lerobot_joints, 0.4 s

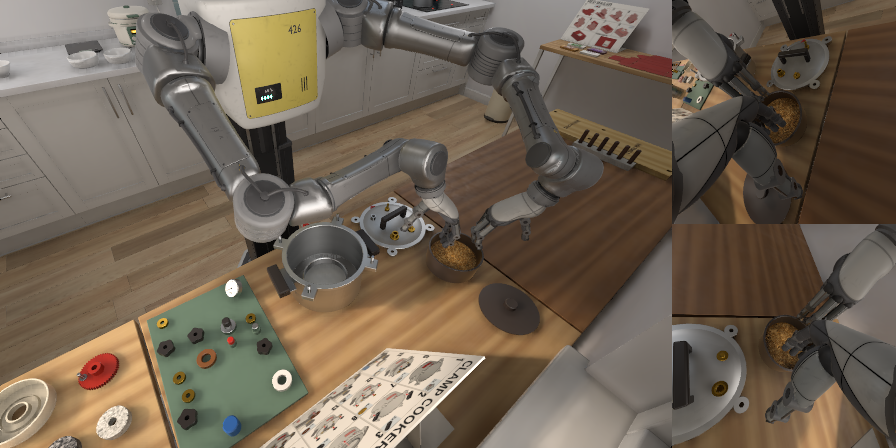R joints 63 14 -72 97 47 -78 46, 546 147 120, -18 -19 -97, 67 70 -26, 94, tips 10 -4 134, 25 106 136, 6 106 136, -11 107 131. L joints 72 49 -80 73 111 -78 -101, 677 290 121, 18 19 -97, 66 70 26, 94, tips 10 4 133, 25 -106 136, 7 -107 135, -11 -107 131. Torso joints 801. Base. Camera 839 -387 703, -55 44 -71, 61 79 2
{"right_j1.pos": 62.5, "right_j2.pos": 13.7, "right_j3.pos": -72.2, "right_j4.pos": 96.8, "right_j5.pos": 47.1, "right_j6.pos": -77.7, "right_j7.pos": 45.8, "right_grip.pos": 91, "right_thumb_x.pos": 9.6, "right_thumb_y.pos": -4.1, "right_thumb_z.pos": 133.9, "right_index_x.pos": 24.8, "right_index_y.pos": 106.4, "right_index_z.pos": 135.6, "right_middle_x.pos": 6.5, "right_middle_y.pos": 106.5, "right_middle_z.pos": 135.5, "right_ring_x.pos": -11.3, "right_ring_y.pos": 106.9, "right_ring_z.pos": 131.3, "left_j1.pos": 72.1, "left_j2.pos": 49.4, "left_j3.pos": -80.3, "left_j4.pos": 73.3, "left_j5.pos": 111.2, "left_j6.pos": -77.7, "left_j7.pos": -100.6, "left_grip.pos": 91, "left_thumb_x.pos": 9.7, "left_thumb_y.pos": 4.1, "left_thumb_z.pos": 133.5, "left_index_x.pos": 24.7, "left_index_y.pos": -106.4, "left_index_z.pos": 135.5, "left_middle_x.pos": 6.7, "left_middle_y.pos": -106.6, "left_middle_z.pos": 135.3, "left_ring_x.pos": -11.5, "left_ring_y.pos": -106.8, "left_ring_z.pos": 131.4, "t1.pos": 801.3, "forward.pos": 0.0, "left.pos": 0.0, "turn_left.pos": 0.0}

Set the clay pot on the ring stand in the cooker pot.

{"right_j1.pos": 60.3, "right_j2.pos": 13.3, "right_j3.pos": -73.8, "right_j4.pos": 95.1, "right_j5.pos": 44.8, "right_j6.pos": -75.4, "right_j7.pos": 45.3, "right_grip.pos": 91, "right_thumb_x.pos": 9.7, "right_thumb_y.pos": -4.4, "right_thumb_z.pos": 133.8, "right_index_x.pos": 24.8, "right_index_y.pos": 106.6, "right_index_z.pos": 135.5, "right_middle_x.pos": 6.5, "right_middle_y.pos": 106.0, "right_middle_z.pos": 135.8, "right_ring_x.pos": -11.1, "right_ring_y.pos": 106.3, "right_ring_z.pos": 131.3, "left_j1.pos": 70.0, "left_j2.pos": 47.3, "left_j3.pos": -80.3, "left_j4.pos": 70.8, "left_j5.pos": 109.8, "left_j6.pos": -76.4, "left_j7.pos": -101.8, "left_grip.pos": 91, "left_thumb_x.pos": 10.1, "left_thumb_y.pos": 4.2, "left_thumb_z.pos": 133.3, "left_index_x.pos": 24.7, "left_index_y.pos": -106.4, "left_index_z.pos": 135.6, "left_middle_x.pos": 6.7, "left_middle_y.pos": -105.8, "left_middle_z.pos": 135.3, "left_ring_x.pos": -11.4, "left_ring_y.pos": -107.2, "left_ring_z.pos": 131.5, "t1.pos": 801.3, "forward.pos": 0.0, "left.pos": 0.0, "turn_left.pos": 0.0}
